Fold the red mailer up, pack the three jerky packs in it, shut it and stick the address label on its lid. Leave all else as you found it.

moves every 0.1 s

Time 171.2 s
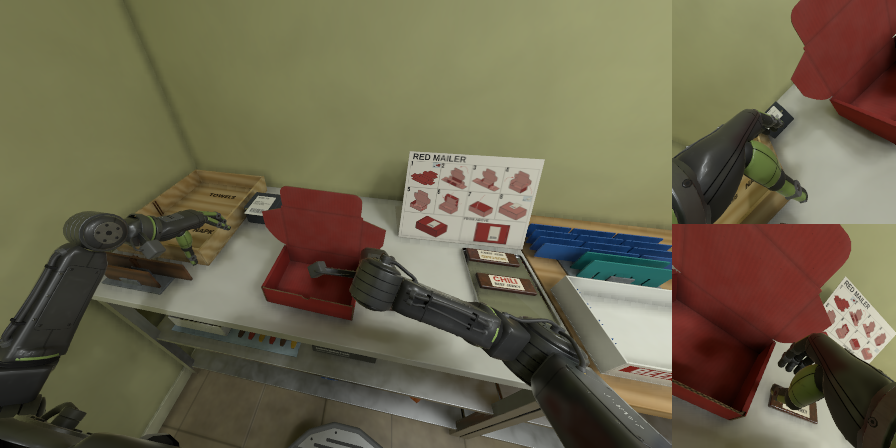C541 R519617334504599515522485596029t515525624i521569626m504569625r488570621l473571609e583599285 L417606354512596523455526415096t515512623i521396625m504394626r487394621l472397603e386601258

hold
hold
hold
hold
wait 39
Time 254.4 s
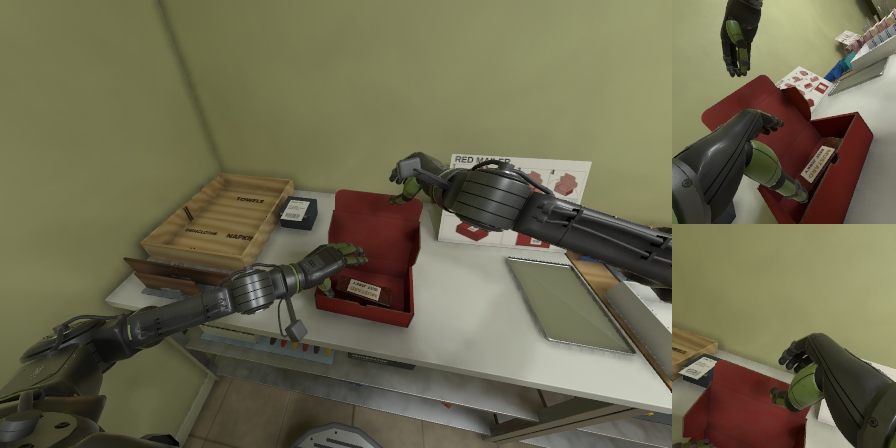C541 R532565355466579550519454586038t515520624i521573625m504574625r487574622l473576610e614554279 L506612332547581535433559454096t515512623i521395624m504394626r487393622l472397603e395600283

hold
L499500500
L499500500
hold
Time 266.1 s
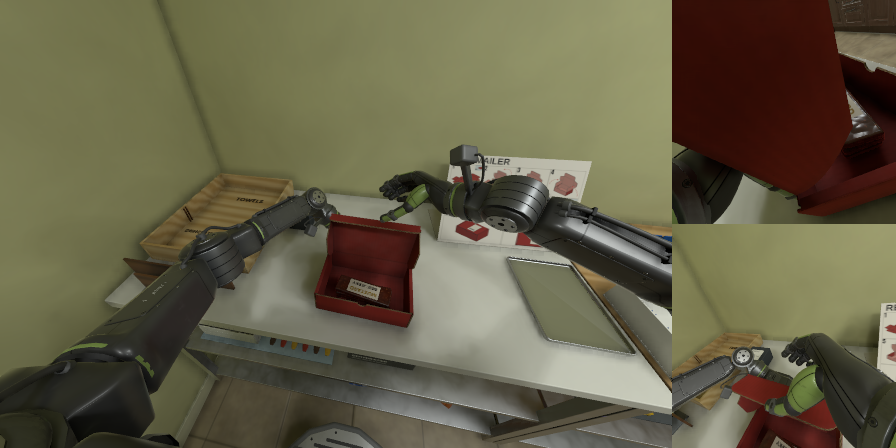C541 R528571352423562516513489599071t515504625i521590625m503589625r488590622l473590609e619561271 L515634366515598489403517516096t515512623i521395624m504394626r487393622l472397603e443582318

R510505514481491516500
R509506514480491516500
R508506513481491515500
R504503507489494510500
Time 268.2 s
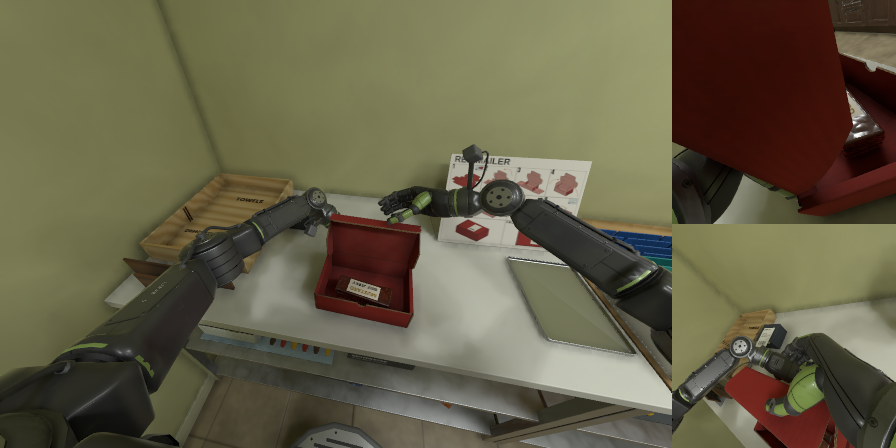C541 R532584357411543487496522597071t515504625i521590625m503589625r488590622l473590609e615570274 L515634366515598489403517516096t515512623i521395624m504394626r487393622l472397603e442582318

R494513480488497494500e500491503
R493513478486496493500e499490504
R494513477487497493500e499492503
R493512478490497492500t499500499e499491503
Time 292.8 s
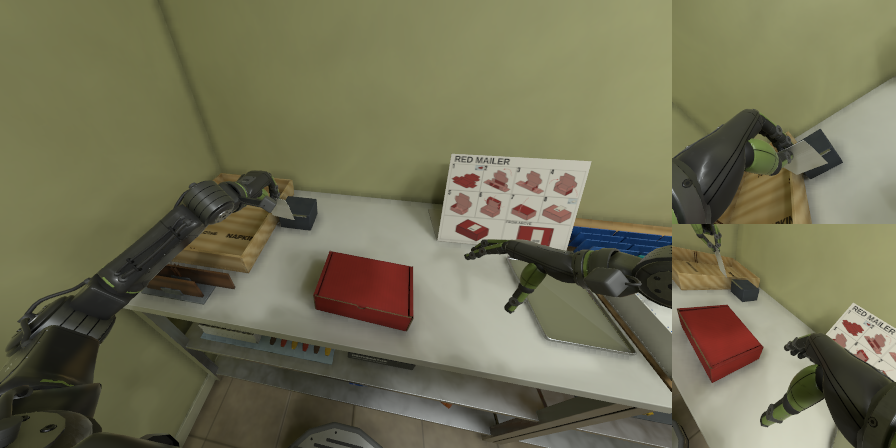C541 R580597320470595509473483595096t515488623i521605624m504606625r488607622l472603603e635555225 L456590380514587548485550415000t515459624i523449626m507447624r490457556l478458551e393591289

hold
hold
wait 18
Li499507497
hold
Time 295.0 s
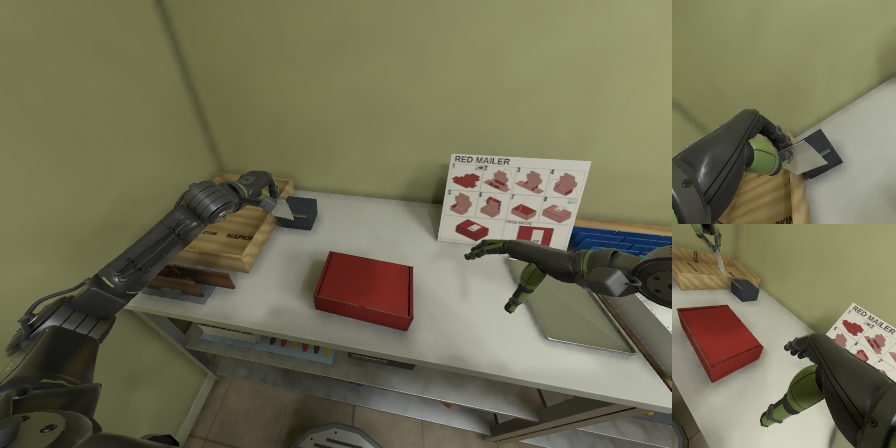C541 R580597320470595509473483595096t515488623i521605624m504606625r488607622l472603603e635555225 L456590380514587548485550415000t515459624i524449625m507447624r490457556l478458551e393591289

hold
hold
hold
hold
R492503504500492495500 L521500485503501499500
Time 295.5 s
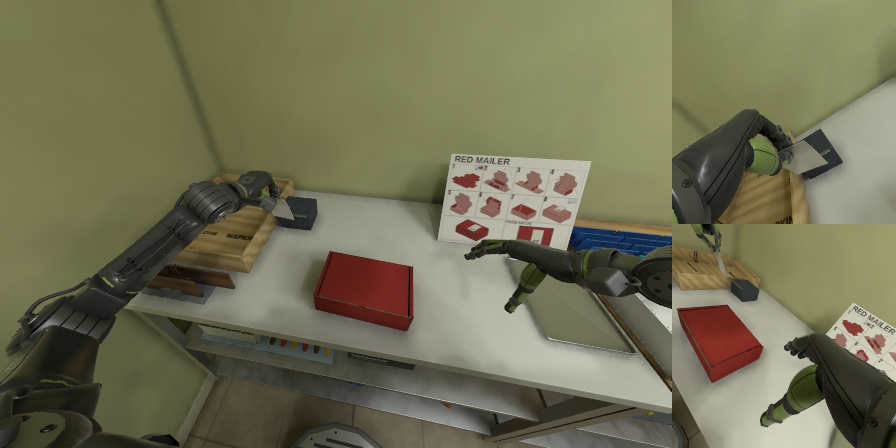C541 R580597320471595509471483594096t515488623i521605624m504606625r488607622l472603603e635555225 L457589380514586549485550415000t515459624i524449625m507447624r490457556l478458551e393591289

R485507509500483491500 L543502470506501499500
R482509512499480489500e497497538 L552503465507501499500
R482509512499479488500e495496539 L552502465507501498500
R482508511500479488500e494498537 L551502465507501498500
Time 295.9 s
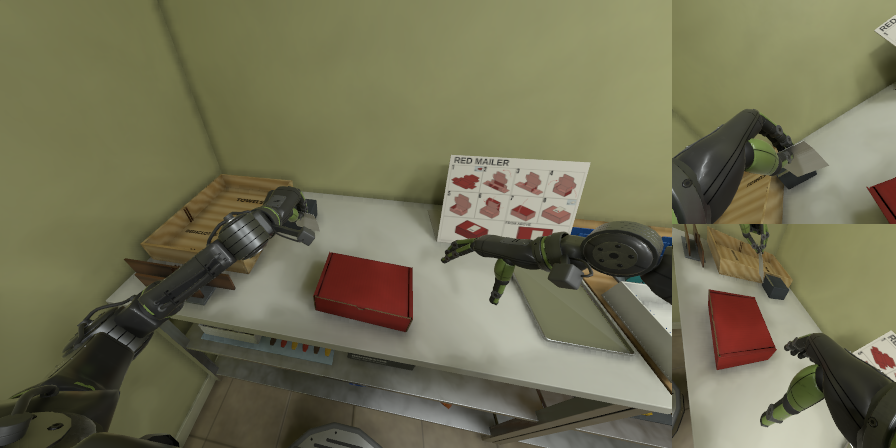C541 R572603325486599501442491581096t515488623i521605624m504606625r488607622l472603603e633555239 L479592366516580557484559421000t515459624i524449625m507447624r490457556l478458551e403602290

R482509510500480489500e490500537 L550503464506502498500
R481508510500480489500e489498536 L550501464506502498500
R481509510500480489500 L550501465507501498500
R482509511500480488500 L550502465507501499500e546521499
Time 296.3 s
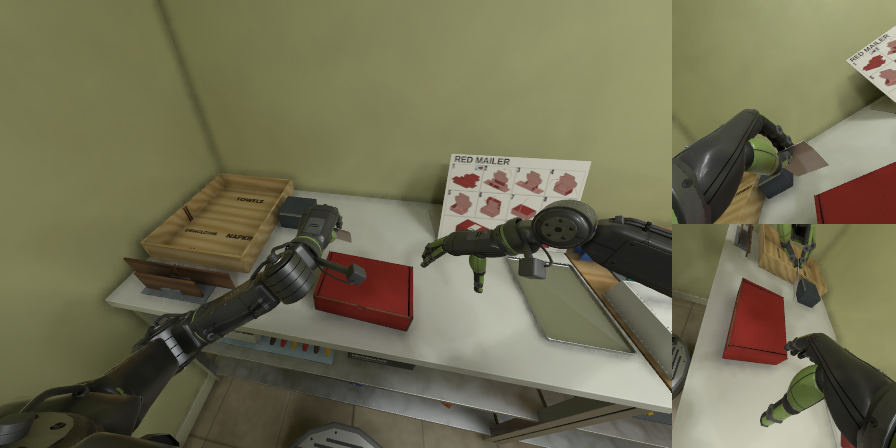C541 R565606330504600499419504559096t515488623i521606624m504606625r488607622l472603603e629554255 L502592351520574564484567428000t515459624i524449625m507447624r490457556l478458551e422613291

R482509511500480488500 L550503465507501499500e546518497
R481509510500480489500 L550502465507502498500e547516494
R482508509499481490500 L546504468506502498500e542514491
R489504505500488493500 L528510480505501499500e520509489
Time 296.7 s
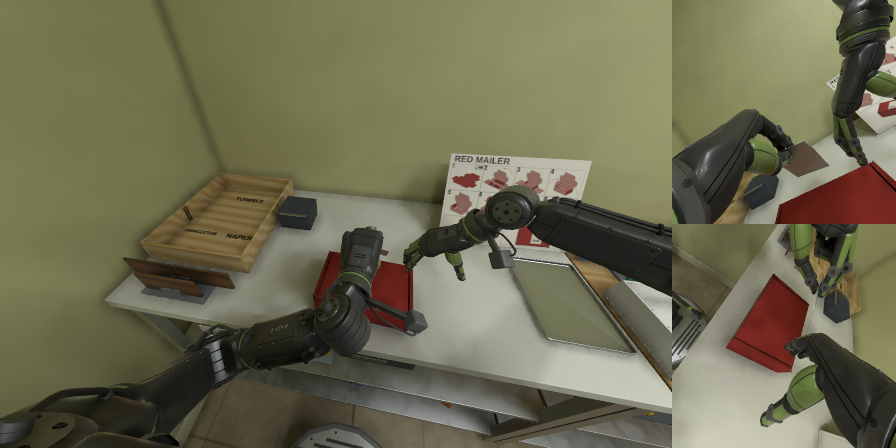C541 R558610335520598501408518534096t515488623i521606624m504606625r488607622l472603603e620553270 L523594337523567571484574435000t515459624i524449625m507447624r490457556l478458551e441620289

L508518492505500499500e497506488
L499520497
L498518498
L498516498
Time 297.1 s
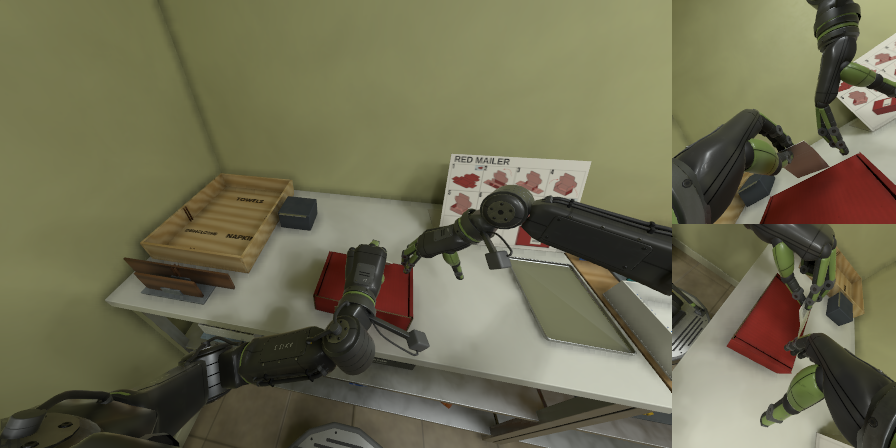C541 R558610335521598502407519533096t515488623i521606624m504606625r488607622l472603603e620553271 L524601336523564573485577437000t515459624i524449625m507447624r490457556l478458551e440623284

R499499500 L498515498
L498514496
L497513494
L497513493
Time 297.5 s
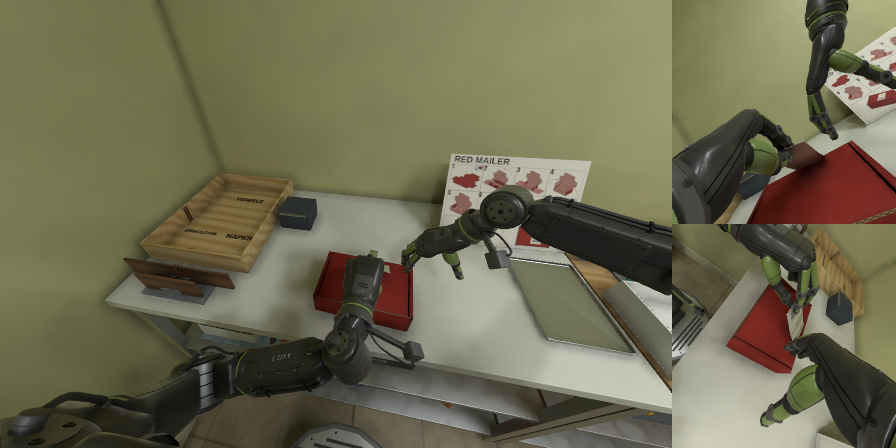C541 R558610335521598502408519533096t515488623i521606624m504606625r488607622l472603603e619553271 L523609335523564573485577437000t515459624i524449625m507447624r490457556l478458551e437625280

L497514492e493502495
L497515490
R497499499 L496516488
R487502501 L496517488
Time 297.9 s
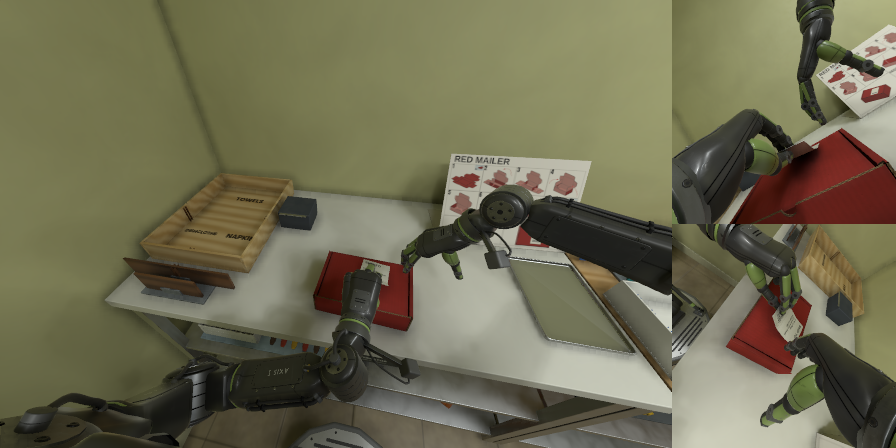C541 R558610335521598502408519533096t515488623i521606624m504606625r488607622l472603603e619553272 L522615331523564573485576437000t515459624i524449625m507447624r490457556l478458551e434626276

R475505503 L496516490
R470506505 L497510494
R469506505
R470506504e482501518 L499499499
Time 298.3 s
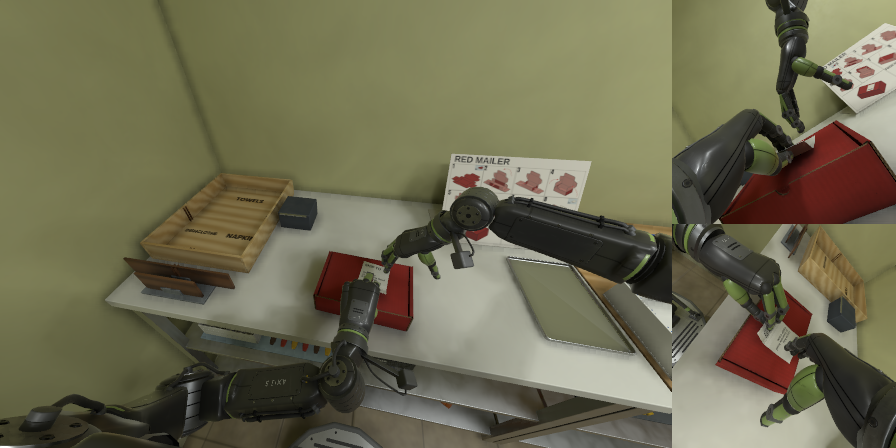C541 R545614337521598501408519533096t515488623i521606624m504606625r488607622l472603603e613555279 L522620328523564573485576437000t515459624i524449625m507447624r490457556l478458551e432627273

R472506503500500500500e483499517
R482507501
R494510499
R499511498
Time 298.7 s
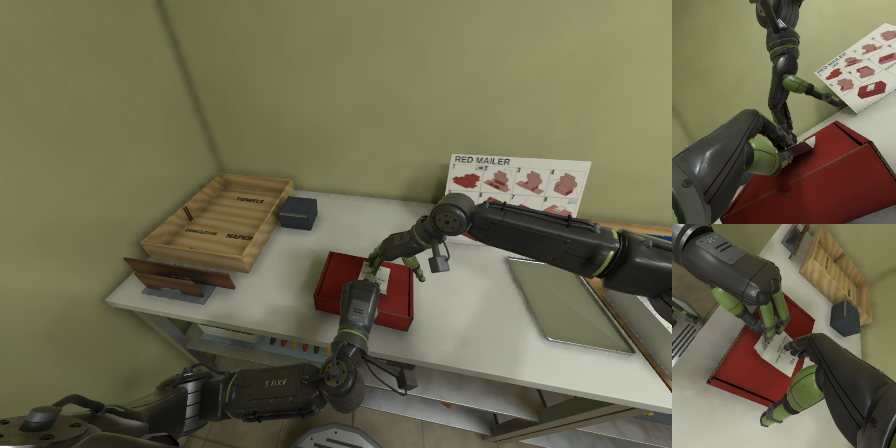C541 R539618338521598501408519533096t515488623i521606624m504606625r488607622l472603603e609555283 L522620328523564573485576437000t515459624i524449625m507447624r490457556l478458551e432627273

R500510498
R500510498
R500510499
R500508498m500501500
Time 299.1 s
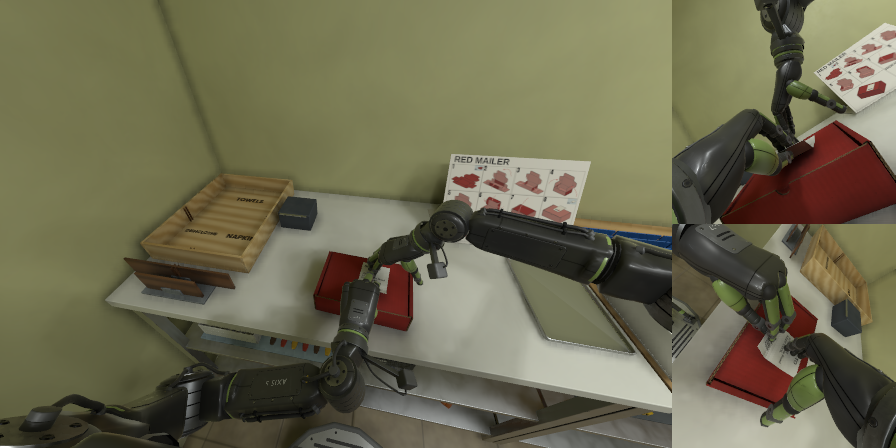C541 R538621338519598503407517533096t515488623i521605624m504605625r488607622l472603603e609558284 L522620329523564573485576437000t515459624i524449625m507447624r490457556l478458551e432627274

Ri500501500
hold
Rm500503501
hold
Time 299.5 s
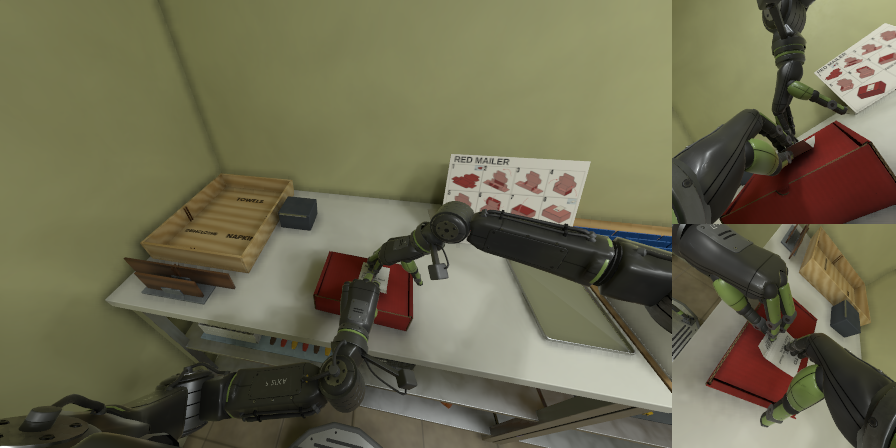C541 R538621338518598503407516533096t515487623i521605624m504604625r488607622l472603603e609558283 L522620329523564573485576437000t515459624i524449625m507447624r490457556l478458551e432627274

hold
Rm500504500
Ri500501499
Rm499505500
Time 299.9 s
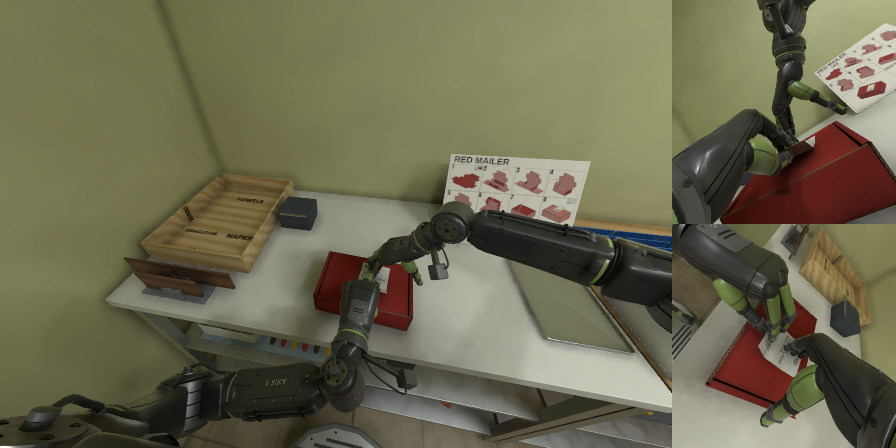C541 R539621338518598503407516533096t515487623i521605624m504604625r488607622l472603603e609558283 L522620329523564573485576437000t515459624i524448625m507447624r490457556l478458551e432627274

Rm499505501
Rm499506501
Ri501504499
Rm500507500
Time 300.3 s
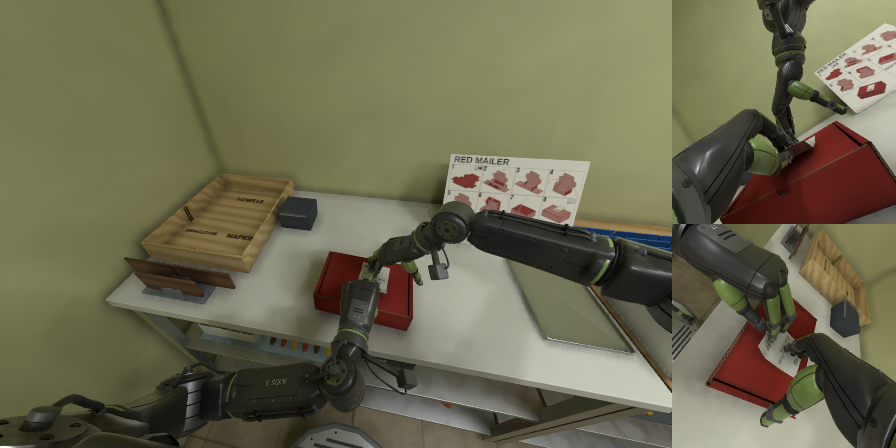C541 R539621338518598503407516533096t515487623i521604625m504604626r488607622l472603603e609558283 L522620329523564573485576437000t515459624i524448625m507447624r490457556l478458551e432627274

Ri501505498
Rm500507500
Ri500503499m499508500 Lt502490497i498506498m499504498
L500498500t501496499i499503499m500502499
Ri500502499 L500495501t500501500i500499500m500499500
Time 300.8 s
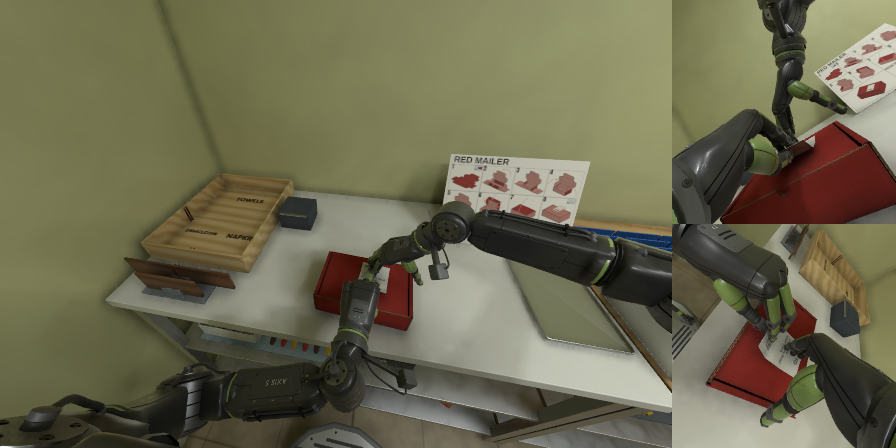C541 R539621338518598503407516533096t515487623i521607624m504605626r488607622l472603603e609558283 L522620329523564573485576437000t515459624i524448626m506447624r490457556l478458551e432627274

Ri500499500m499509499 L500493501t500503500i500497500m500497500
Ri500498501 L500493501t500505500i500495500m500495500
L499494500t500513500i500484501m500487501r500501502l500501501
Ri500497501 L498494498t501515500i500486500m500488501r500502506l501502505
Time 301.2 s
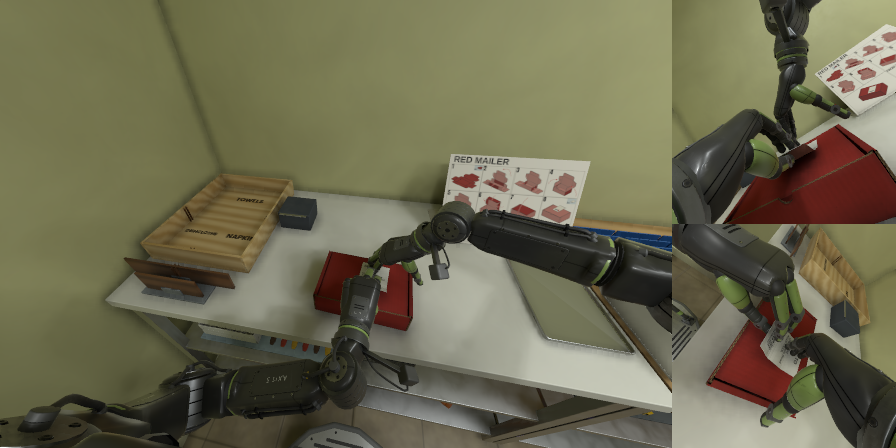C541 R539621338518598503407516533096t515487623i521608623m504605626r488607622l472603603e609558283 L522618329523564573485576437006t514465624i524444626m507443624r490457556l478458551e433627275

Ri500496501m499509499 L498494496t501514499r500501504l500501504
L498494494t501509498r501503504l500500504
Ri500497501 L497495491r500502504l501501504
Rm499502500 L497496490t501502500l501501504
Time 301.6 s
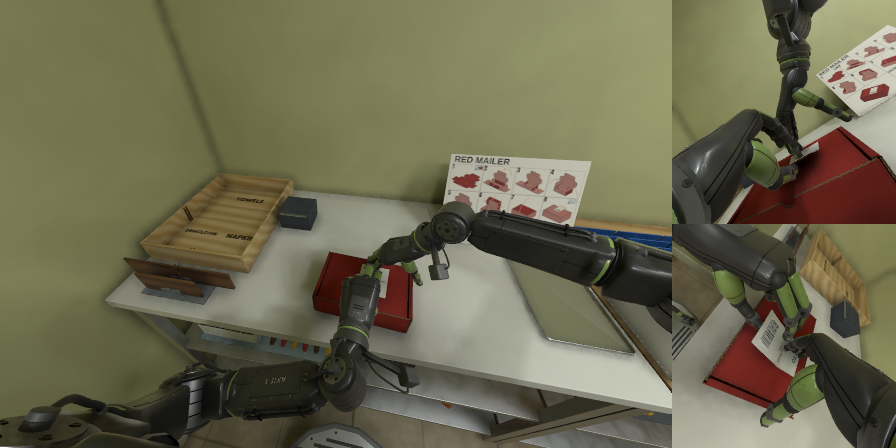C541 R538621338518598503407515533096t515487623i521605624m505612624r488607622l472604603e610558283 L521616328523564573485577438033t515480623i524432626m507432625r490460561l478460556e433627274

Ri500500501m498500500 L498497489t501500500r500500502l501501503
Ri500501500m497498501 L498498488t501499500r500500502e498500499
Ri500501500m497496502 L497498488t501498500e498500499
Rm496495502 L497497489t501498500r500499501e499502496
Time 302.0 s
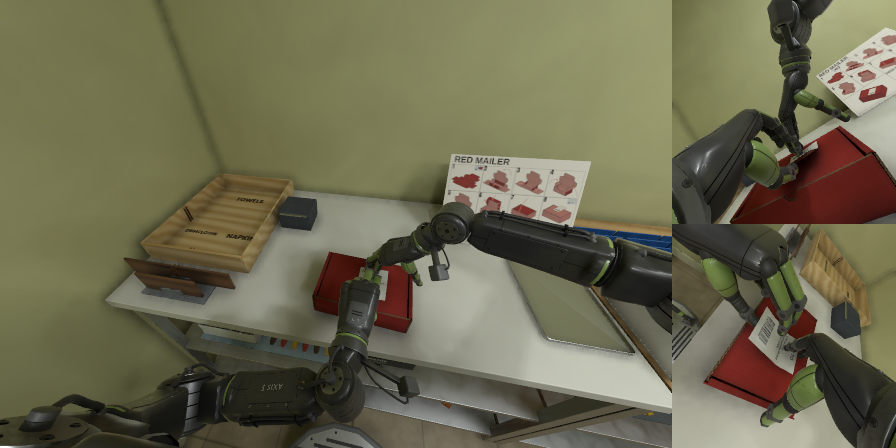C541 R538621338517598503407516532096t515488623i521605624m506613624r488607622l472604603e609558283 L521616325523564573485577438032t515479624i524432626m507432625r490461565l479461559e432627273

Rm496494502 L497498488t501498501r500499501
Rm496493502 L497499488t501498501
Ri500501499m497493502 L497498487t501498500
Rm497493502 L497497487t500498500
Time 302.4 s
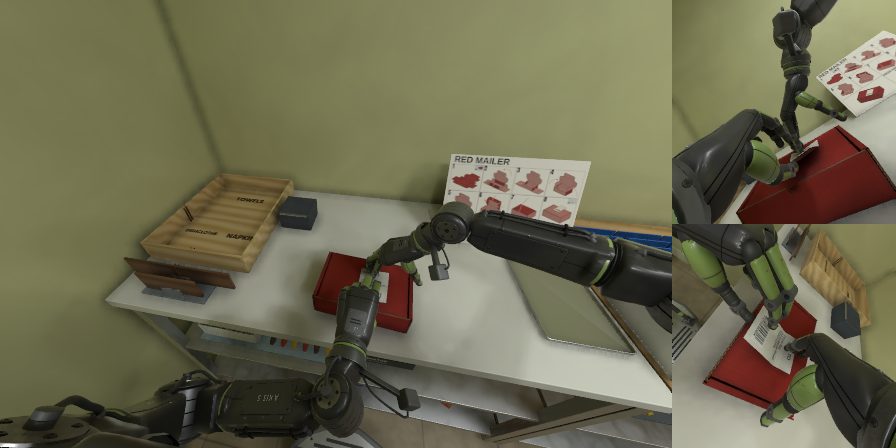C541 R538621338518598503407516532096t515488623i521605625m503611624r488607622l472604603e610558283 L520615320523564573485577438030t516477625i524432626m507432625r490460566l479461559e432628271

Rm498492503 L498499492
R503506500i500503499m499491503 Lt499499500
Rm499491503
Rm499490503
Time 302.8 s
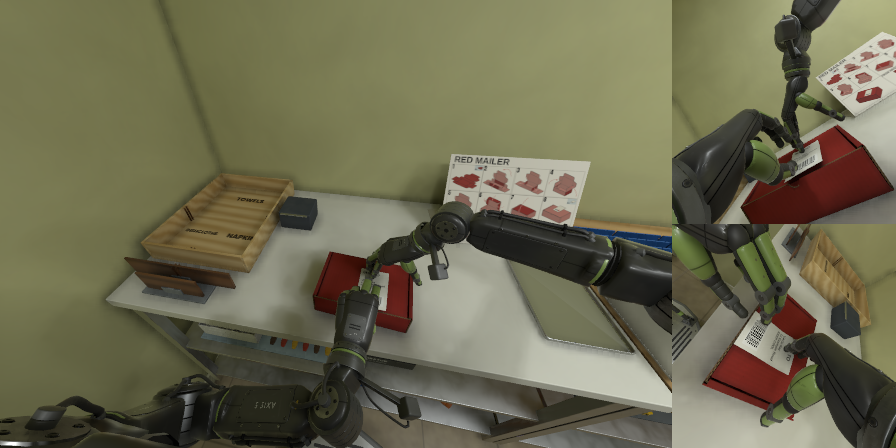C541 R538621338518598503407516533096t515487623i521604625m503610625r488607622l472604603e610558284 L519615319523564573485576437028t515475625i524432626m507432625r490460566l479461559e432628270

Rm499490503
hold
Rm500489502
L501501501
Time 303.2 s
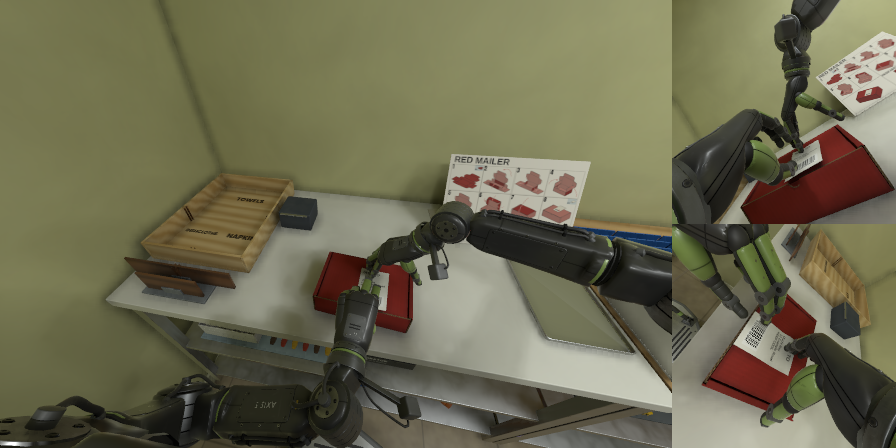C541 R538621338517598504407515532096t515487623i521605625m503609625r488607622l472604603e610558283 L519615319523564573485576437028t515475624i524432626m507432625r490460566l479461559e432628270

Rm500488502
hold
hold
R503499495498502496500m500488502 L482497509499499501500t500508500i500492500m500491500
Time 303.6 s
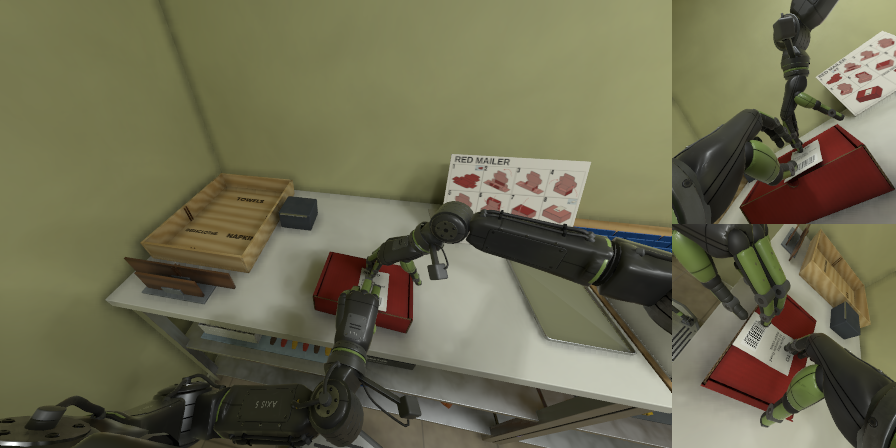C541 R538621338517598504407515533096t515487623i521605625m504608625r488607622l472604603e610558283 L520615319523564573485576437028t515475624i524432626m507432625r490460566l479461559e432628270

R502492491498503496500m500487502 L464494520498498502500t500520500i500480500m500479500e467487510
R498488490 L457493525497498503500t500530500i500470500m500471500e460481514
R495488488m500506499 L459493526497499503500t500529498i500471498m500471500e461478513
R494493483m500510499 L462491530496501503500e461473515
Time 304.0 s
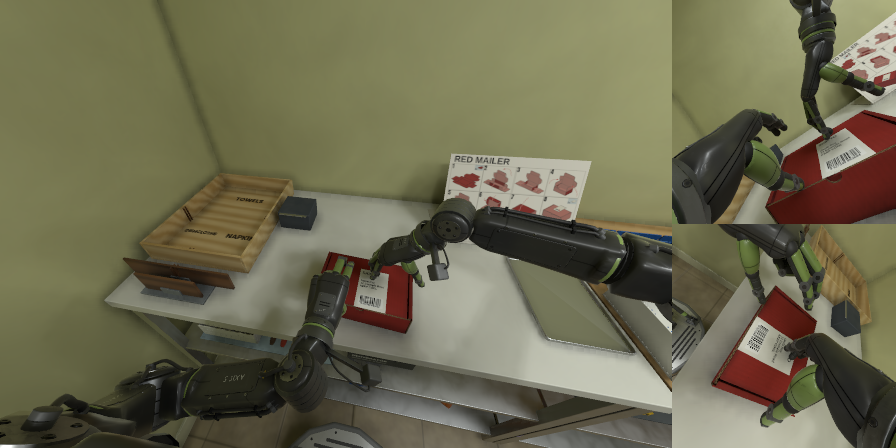C541 R537617334520598502408519535096t515487623i521605625m504597627r488607622l472604603e610555282 L503613329519568571483573434088t515504625i524401626m507402626r490460566l479461559e416621274

R495500480 L465489534494502503500e461467519
R497506486 L467488537493504503500
R499509494 L468487539493505503500
R500510498 L469486541492506504500
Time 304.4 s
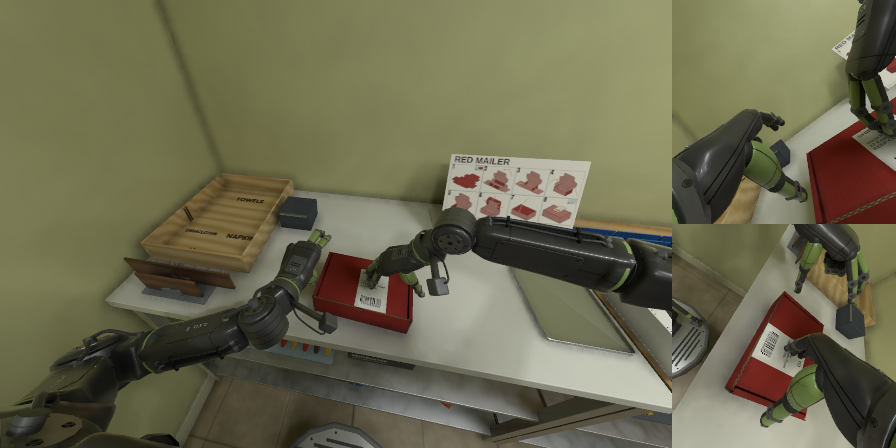C541 R536619329521598501408519535096t515487623i521605625m504606626r488607622l472604603e612556281 L488609345519576563476565428096t515512623i524394624m507394625r490460566l479461559e399605281

R499509498 L470486542491506503500
R500506498 L471485543491507503500
R501504497m500503499 L473486542492507503500
R501498497m501503500 L484490526495504501500
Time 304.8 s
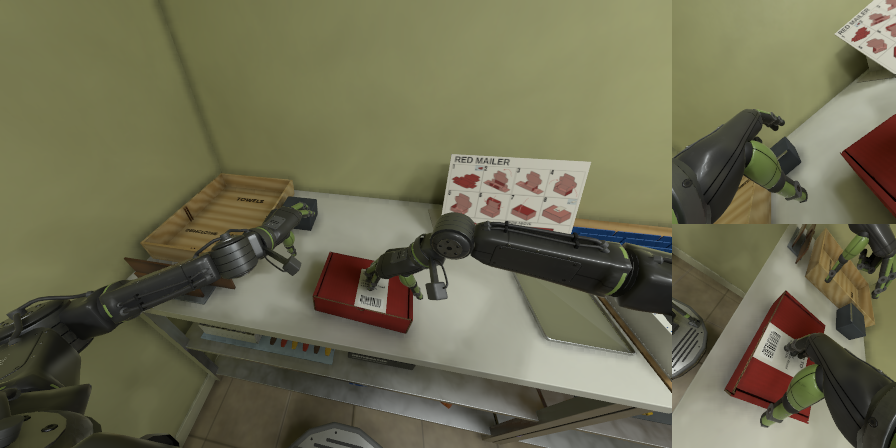C541 R536621329520598502408518535096t515487623i521605625m503604625r488607622l472604603e612557281 L475603364520584550466554423096t515512623i524394624m507394625r490460566l479461559e389587286

R501491497m501503500 L495496508
R499486492m501502500
R497487486m500499500e502491498 L501500497500500500500
R496494481m500499500e504493496 L501500497
